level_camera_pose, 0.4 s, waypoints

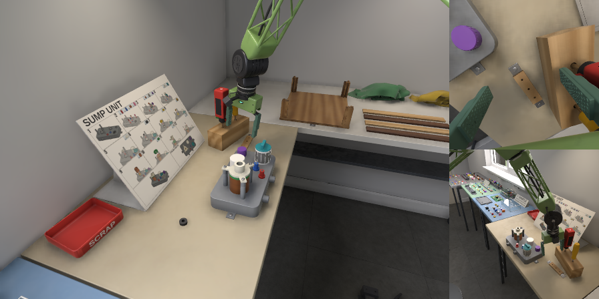R 53 451 863, -9 99 7, -79 -12 60, 104. Camera 546, -1 53 85, 100 2 0
R513613466491599507421488560104

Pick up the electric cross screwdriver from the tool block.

R517606463491599507422488561104
